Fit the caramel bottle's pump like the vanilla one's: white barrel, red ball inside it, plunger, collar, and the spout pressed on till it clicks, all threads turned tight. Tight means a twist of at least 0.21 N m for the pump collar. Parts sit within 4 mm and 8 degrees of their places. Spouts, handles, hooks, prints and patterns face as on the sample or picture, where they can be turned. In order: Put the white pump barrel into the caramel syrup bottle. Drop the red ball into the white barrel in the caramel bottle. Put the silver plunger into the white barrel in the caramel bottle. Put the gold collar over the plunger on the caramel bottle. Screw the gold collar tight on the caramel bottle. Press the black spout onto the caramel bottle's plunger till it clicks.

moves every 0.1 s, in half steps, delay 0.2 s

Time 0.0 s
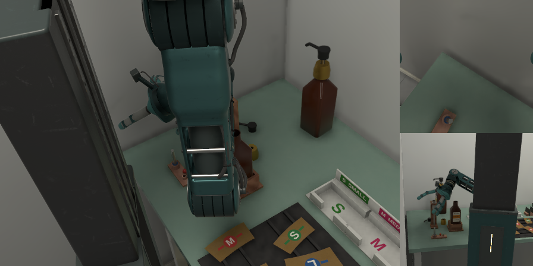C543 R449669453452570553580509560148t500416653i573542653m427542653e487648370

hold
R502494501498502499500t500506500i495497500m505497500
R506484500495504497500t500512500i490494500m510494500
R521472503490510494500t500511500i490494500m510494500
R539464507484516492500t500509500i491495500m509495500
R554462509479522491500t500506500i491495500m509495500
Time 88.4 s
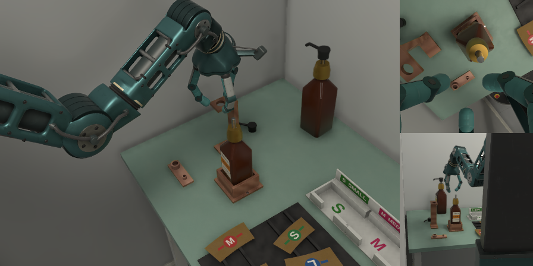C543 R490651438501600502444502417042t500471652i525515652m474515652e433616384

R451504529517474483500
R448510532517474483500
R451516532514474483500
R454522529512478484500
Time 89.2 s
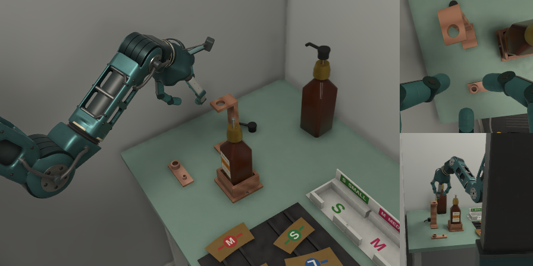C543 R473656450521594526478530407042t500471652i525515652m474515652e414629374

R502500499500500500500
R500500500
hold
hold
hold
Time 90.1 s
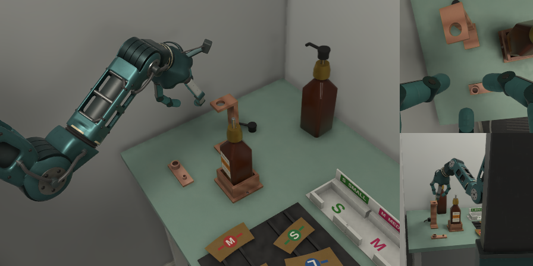C543 R474656450522594526479531407042t500471652i525515652m474515652e415629374

B546499484
B555499480
B562499479
B566499479
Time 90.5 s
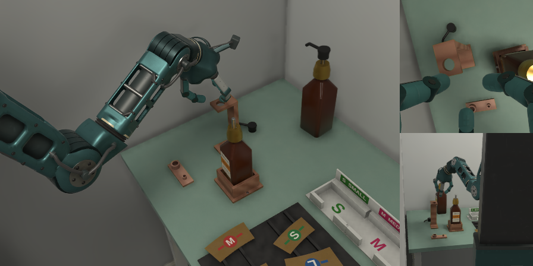C543 R496657452523594525474531408042t500471652i525515652m474515652e433629378

R501500499 B567499477
B567498477
B564498478
B559499481
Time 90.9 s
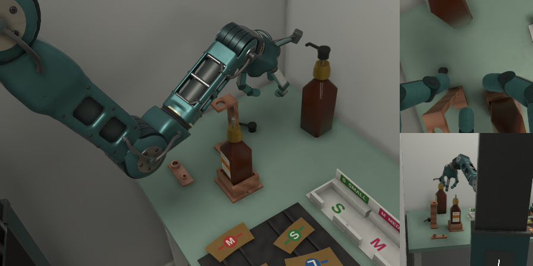C543 R529657453524594524469531410042t500471652i525515652m474515652e461629383

B550499485
B541499487
B529499490
B517500496
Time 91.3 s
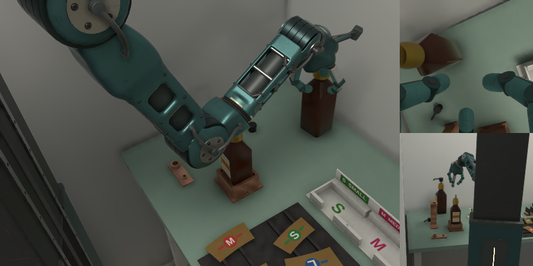C543 R556657452525594522464531412042t500471652i525515652m474515652e484629386

hold
hold
hold
hold
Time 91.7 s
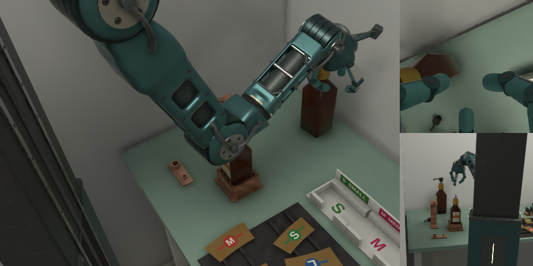C543 R561657452525594522463531412042t500471652i525515652m474515652e489629386

hold
hold
hold
hold
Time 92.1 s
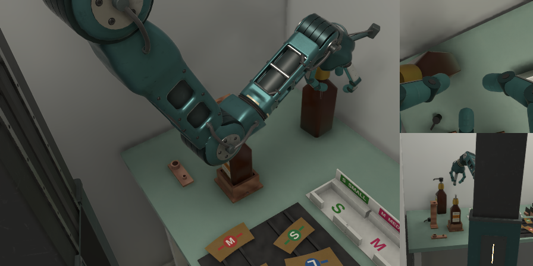C543 R560657452526594522463531412042t500471652i525515652m474515652e488629386

hold
R489498507498496499500
R479498514497488497500
R465502523492464491500
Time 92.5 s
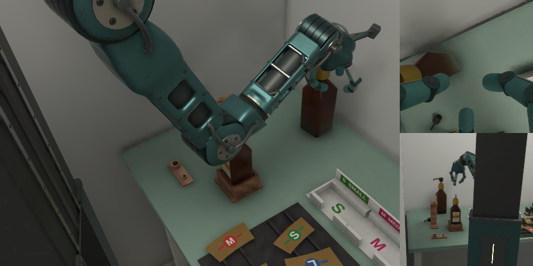C543 R560657452526594522463531412042t500471652i525515652m474515652e488629386

R453506529486438486500
R450506529482418478500
R457506527483406470500
R464508522486404463500
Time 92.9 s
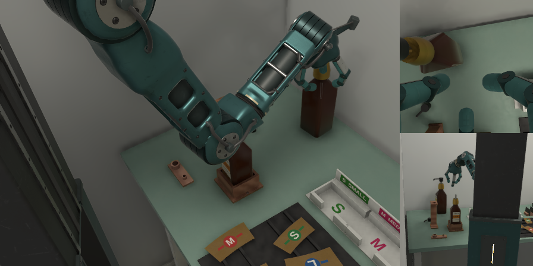C543 R551657458526593524504524403043t500471652i525515652m474515652e488629388

R469506519491406457500
R470508517491408451500
R472508516489412447500
R472508516486412445500
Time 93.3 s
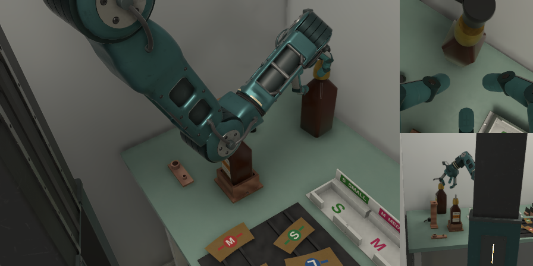C543 R544659462534587536569503427043t500471652i525515652m474515652e488629388

R473506517482414444500
R475506518477416443500
R476508517473418444500
R476508517467418445500
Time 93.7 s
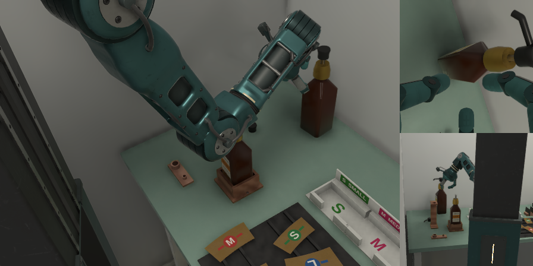C543 R538660466541576550591463482043t500471652i525515652m474515652e486629390

R476506517465420445500
R475506515462420446500
R475508515461420447500
R476508517459420449500
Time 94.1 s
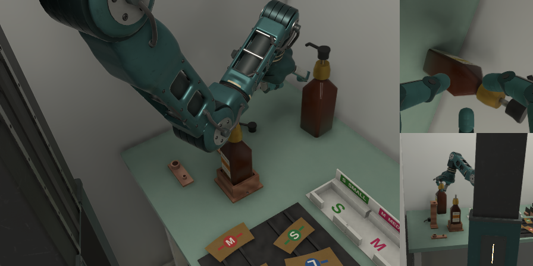C543 R533662469540573555562434543043t500471652i525515652m474515652e483628395

R476508517458420447500
R476508517458418450500
R473510517455418453500
R475510518453418459500
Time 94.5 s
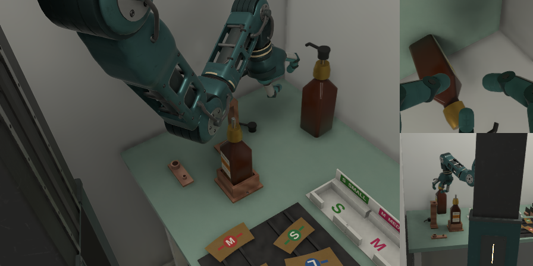C543 R528663473536575555508439579043t500471652i525515652m474515652e480628398

R474510520449416464500
R474510520447414473500
R474512520444416483500
R474514523441416493500
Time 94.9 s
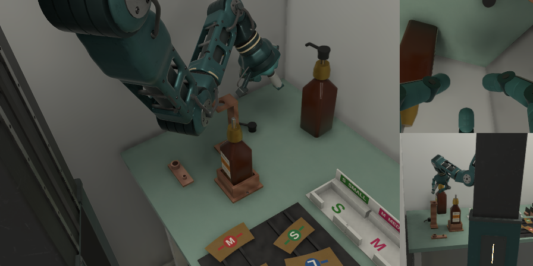C543 R522666477524586544438479576043t500471652i525515652m474515652e475626404

R473518524439418502500
R469526526445422507500
R468532523456432510500
R476532517471454510500
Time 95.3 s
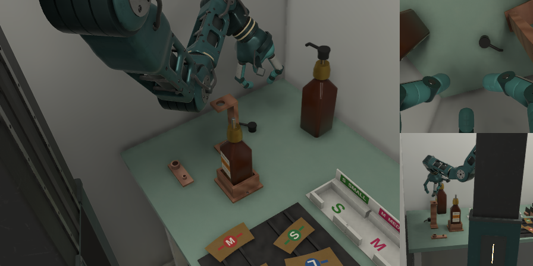C543 R516671481507599514405503531043t500471652i525515652m474515652e476619415

R487526510484478507500
R495516503
R498506499499498502500
hold
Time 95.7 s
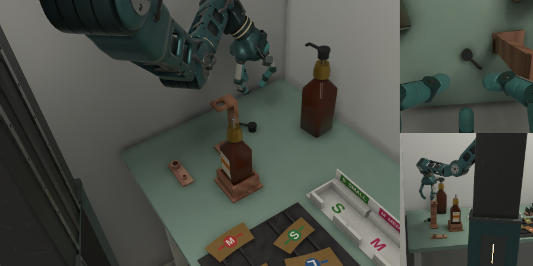C543 R512676483501600499400501509043t500471652i525515652m474515652e477615421

hold
R500500500
R500508500e500510500
R500520500e500522500
R500536500e500536500
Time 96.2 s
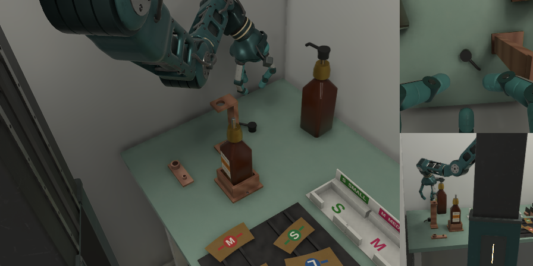C543 R512676483500600499400500509043t500471652i525515652m474515652e477615421

R500548500e500544500
R500558500e500546500
R500552500e500544500
R500542500e500544500
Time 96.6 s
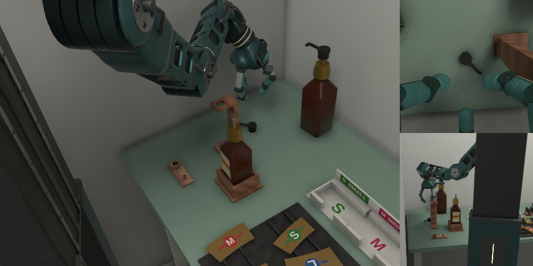C543 R512683483500600499400500509043t500471652i525515652m474515652e477621421

R500540500e500544500
R500542500e500544500
R500544500e500544500
R500544500e500544500
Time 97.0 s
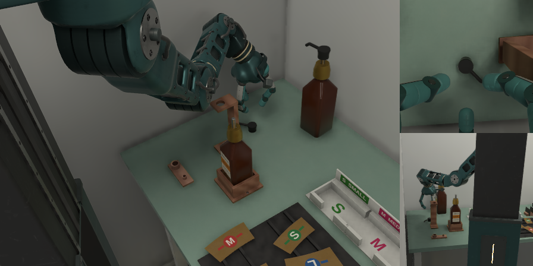C543 R512694483500600499400500509043t500471652i525515652m474515652e477630421

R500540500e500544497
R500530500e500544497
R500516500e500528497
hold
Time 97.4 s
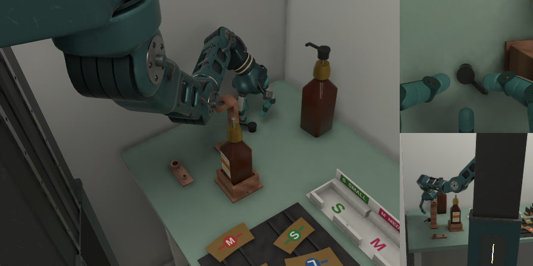C543 R512703483500600499400500509043t500471652i525515652m474515652e477640421

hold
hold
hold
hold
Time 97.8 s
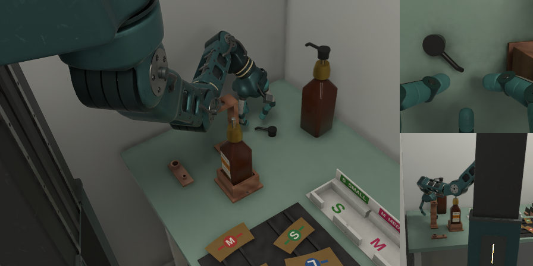C543 R512705483500600500400500509043t500471652i525515652m474515652e477643421

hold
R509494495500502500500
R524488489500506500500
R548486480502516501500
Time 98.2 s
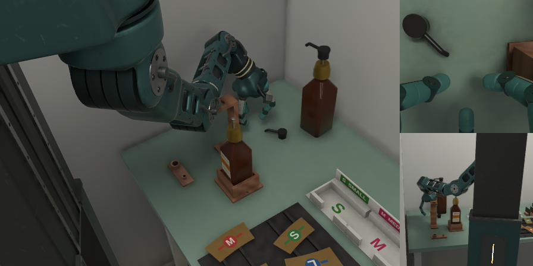C543 R512705483500600500400500509043t500471652i525515652m474515652e477643421

R568488470503524500500
R580496465501528498500
R580506465500528500500
R556516476499520502500
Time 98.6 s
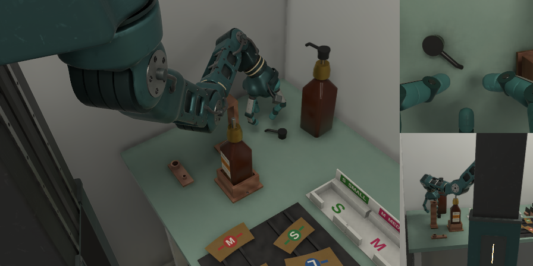C543 R521702479500600501402500519043t500471652i525515652m474515652e481643420

R529520487500512500500
R509514495
hold
hold
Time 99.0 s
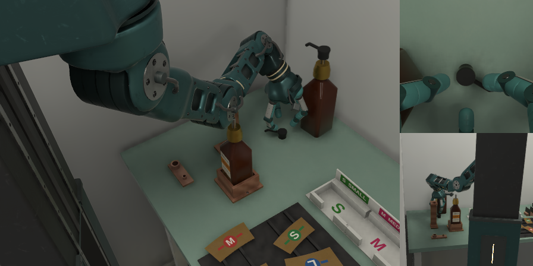C543 R533705474500600501406499534043t500471652i525515652m474515652e488640420

hold
R500506500
R499514502
R497526500
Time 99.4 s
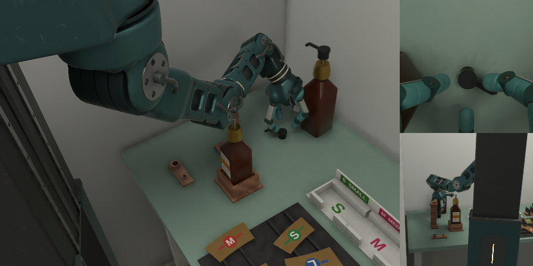C543 R533705474500600501406500534043t500471652i525515652m474515652e488640420

R497534500
R498534499
R500526500500500500500
R500520500
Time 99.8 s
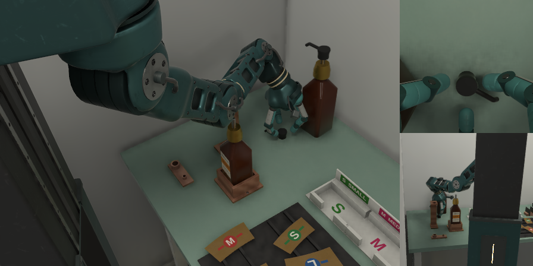C543 R533711474500600501406500534043t500471652i525515652m474515652e488639421

R500516500
hold
hold
hold
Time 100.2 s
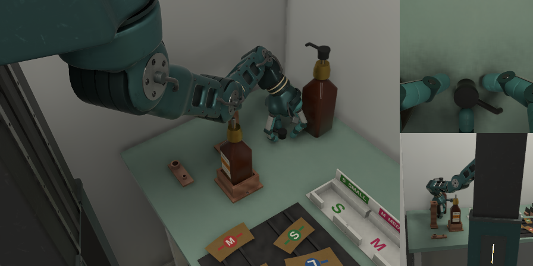C543 R533715474500600500406500534043t500471652i525515652m474515652e489638423

hold
Rt500505500i497498500m504498500
hold
Rt500505500m504498500
Rt500505500i497498500m504498500
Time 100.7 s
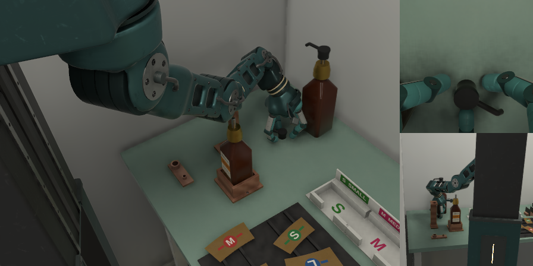C543 R533715474500600500406500534037t500474652i523514652m476514652e489638423

Rt500504500i497498500m504498500
Rt500505500i497498500m504498500
Rt500505500i497498500m504498500
Rt500505500i497498500m504498500
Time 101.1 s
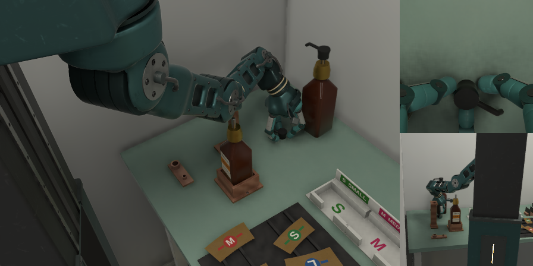C543 R533715474500600500406500534029t500479652i521512652m480511652e489638423

Rt500505500i497498500m504498500
Rt500499500i499499500m501500500
Rt500511494i486492492m515491491
Rt500523486i471484480m529483479
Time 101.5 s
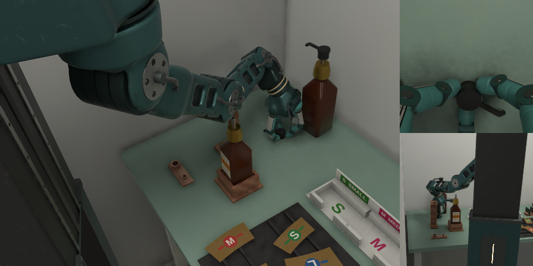C543 R533715474500600500406500534022t500483653i518511652m483510653e489638423

Rt500531479i463479469m537479468
hold
Rt500528481m535480470
Rt500527482
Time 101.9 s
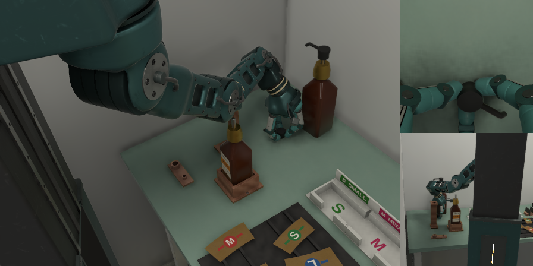C543 R533715474500600500406500534016t500487650i517510651m486508651e489638423

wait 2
R500498500
R500486500e500484500
R500472500e502468501
R500456500e500458500
R500446497e498460496
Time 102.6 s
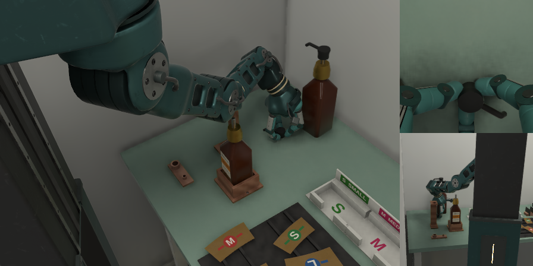C543 R533713474500600500406500534016t500487650i517510651m486508651e489635423

R500444497e498458496
R500450500e498456499
R498456499i463479469m536481470e500456500
R500456500m536481470e500456500
